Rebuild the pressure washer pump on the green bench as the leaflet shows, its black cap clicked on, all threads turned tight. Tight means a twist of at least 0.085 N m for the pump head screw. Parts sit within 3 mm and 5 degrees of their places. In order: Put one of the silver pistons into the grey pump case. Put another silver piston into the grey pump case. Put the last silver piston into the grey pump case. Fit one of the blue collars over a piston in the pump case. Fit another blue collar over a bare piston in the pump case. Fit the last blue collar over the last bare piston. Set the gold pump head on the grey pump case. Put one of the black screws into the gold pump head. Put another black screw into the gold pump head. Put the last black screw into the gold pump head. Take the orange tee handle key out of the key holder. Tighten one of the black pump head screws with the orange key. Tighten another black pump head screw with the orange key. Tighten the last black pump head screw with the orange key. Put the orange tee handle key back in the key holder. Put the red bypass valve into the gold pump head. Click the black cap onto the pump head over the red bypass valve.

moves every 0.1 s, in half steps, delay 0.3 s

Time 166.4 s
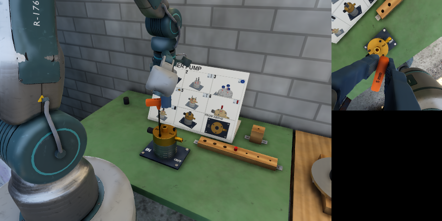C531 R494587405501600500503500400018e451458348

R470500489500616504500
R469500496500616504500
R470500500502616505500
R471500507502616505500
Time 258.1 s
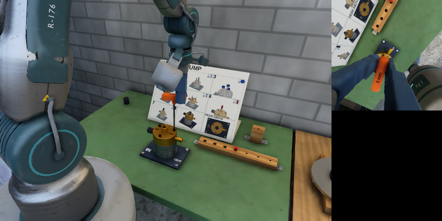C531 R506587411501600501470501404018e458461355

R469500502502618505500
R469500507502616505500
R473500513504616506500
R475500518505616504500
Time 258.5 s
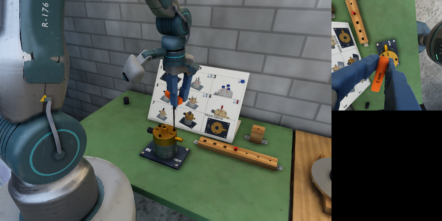C531 R501587409502600500410502456018e456459352

R480500522505616504500
R484500524506616502500
R491498527506618502500
R495498528506618502500
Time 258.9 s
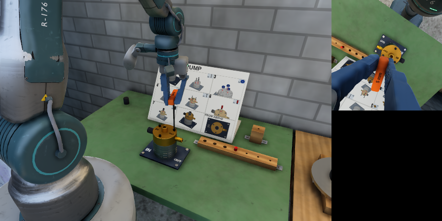C531 R496587411501600498406502535018e454459353

R504498528504616500500
R506498526504616500500
R512498522505616498500
R517498520503618497500
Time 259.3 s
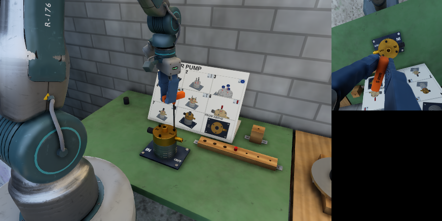C531 R494587416500600498462502593018e455460356

R522498516503616497500
R526498511503616497500
R526498505502616496500
R527500498501618498500
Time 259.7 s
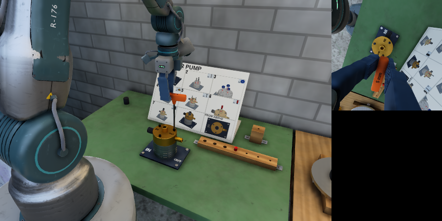C531 R496587421499600499541501591018e457462359

R527500492499616497500
R522500488499612497500
R516500487499596497500
R509498489497572497500
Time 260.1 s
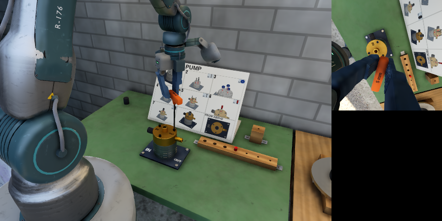C531 R501587423498600500595501532018e460463361

R503492493498538499500
R499484497498508499500
R496482500498484499500
R490486504498464499500
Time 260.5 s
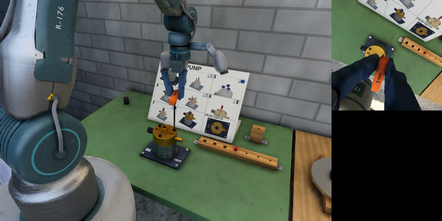C531 R505587421500600501594501466018e461463360

R482494508500432500500
R476496510500402500500
R472498505500386500500
R470498500500384500500
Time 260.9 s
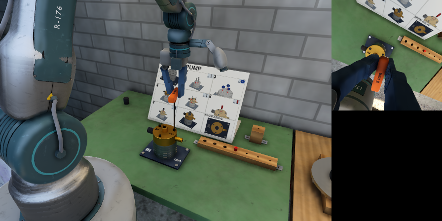C531 R505585421500600499596500471018e460462360

R469498496502384501500
R472498490502382501500
R475498483502382501500
R479498478500382500500
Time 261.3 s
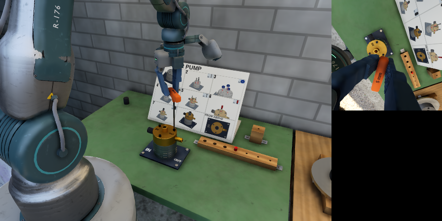C531 R500585423500600499590500543018e458462360

R484496476500382500500
R487496473500382500500
R493498469500384500500
R500498470498384499500
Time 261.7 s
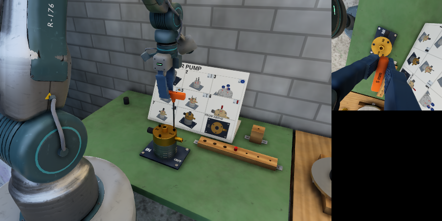C531 R495585420500600500530500595018e455460357

R505498472498382499500
R511498474498380499500
R517498475498382499500
R520498478498382499500
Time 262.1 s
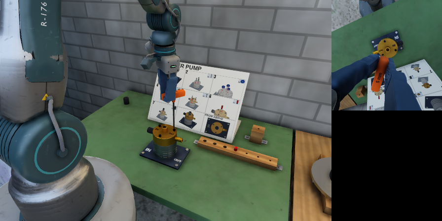C531 R494585415500600501451500587018e453459353

R524498484498382499500
R526498489498382499500
R528498496498382499500
R526498500500382500500
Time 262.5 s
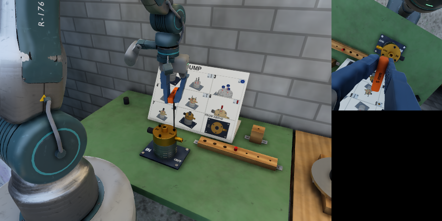C531 R497585410500600500403500523018e454459351

R525498508500382500500
R523498512499382497500
R519498517499380497500
R516496520499384497500
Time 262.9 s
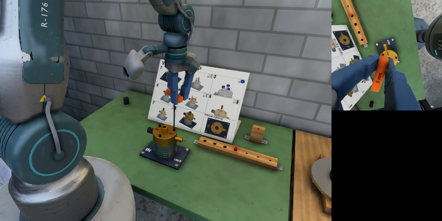C531 R502585409499600500417499444018e456459352

R509496519501406498500
R505496515501434498500
R500498506500464500500
R499498502500484500500
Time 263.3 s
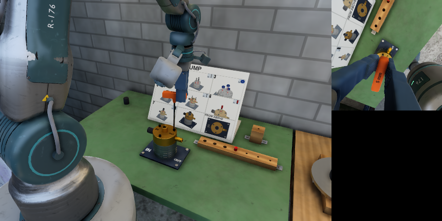C531 R507585412500600499485499401018e459461355

hold
hold
hold
R496500498
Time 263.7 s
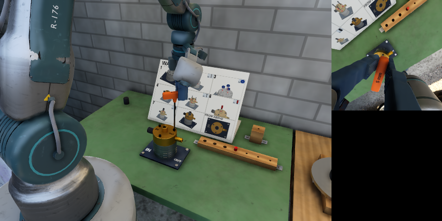C531 R508585415500600499517499401018e460462357

R496502498
R498504499
R498504499
R498504499
R497504497500506500500
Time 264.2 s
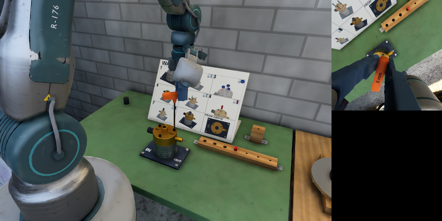C531 R508585415500600500517500401018e460462357

R497502492500520500500
R495500487502540501500
R489498480502572501500
R481498477500600500500
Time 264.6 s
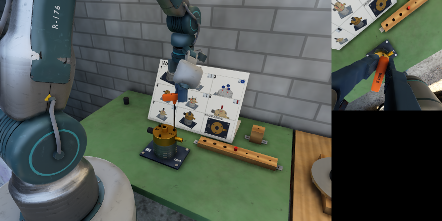C531 R508587415500600499516499401018e461462357

R476498479499612502500
R472498484498614504500
R472500490500616506500
R470500494501618507500
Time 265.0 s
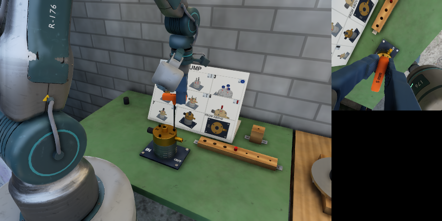C531 R506587411501600501470501405018e459461355

R468500499502616505500
R469500507502616505500
R470500514503616503500
R475500518505618504500
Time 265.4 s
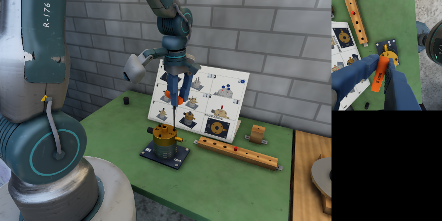C531 R501587409501600499410500456018e456460353

R478500521505616504500
R485500524505616504500
R490500528504616502500
R495500528504618502500
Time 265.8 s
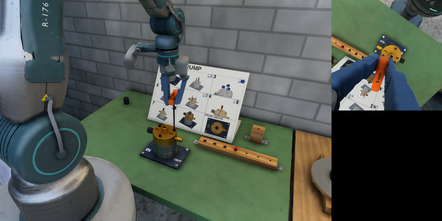C531 R496587411501600498406501535018e454459353

R501500529504618500500
R506500526504618500500
R514500523504616500500
R517498520503616499500
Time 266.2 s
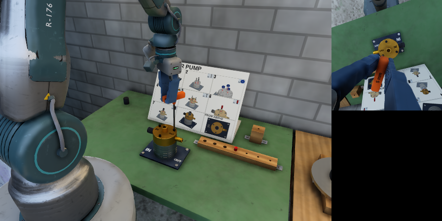C531 R494587416499600497461502592018e455460357

R522498516503618499500
R524500510502618496500
R526498505502618496500
R527500498501616498500
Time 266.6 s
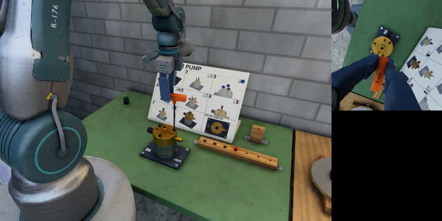C531 R496587421498600499541502591018e457462360

R526500494499616497500
R524500489498612499500
R518500488496596498500
R511498489498572499500
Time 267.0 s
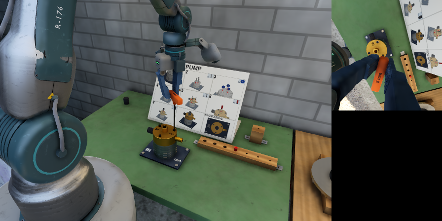C531 R502587423498600500595502532018e460463361

R503492493497538497500
R497484497498510499500
R495482502498484499500
R491486505500466500500
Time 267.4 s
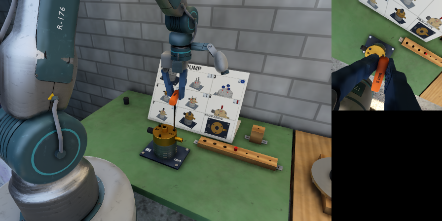C531 R506587421499600500594501466018e461463361

R484494508501432498500
R476496510501404498500
R472498505501386498500
R470498500502384501500
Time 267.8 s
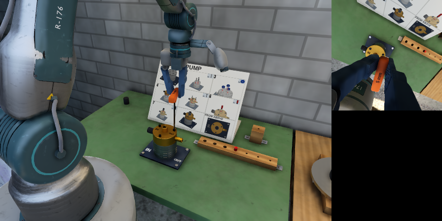C531 R505585421499600499596500472018e460463360

R470498494502382501500
R472496490500382500500
R475496483500382500500
R478498480500384500500
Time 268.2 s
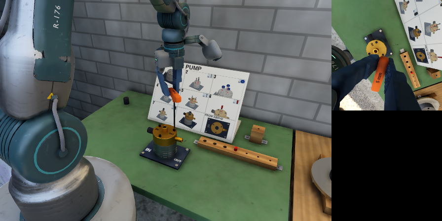C531 R500585423500600500590500543018e458462360

R482498475500384500500
R487498473500382500500
R493498469499382502500
R500498470499382502500
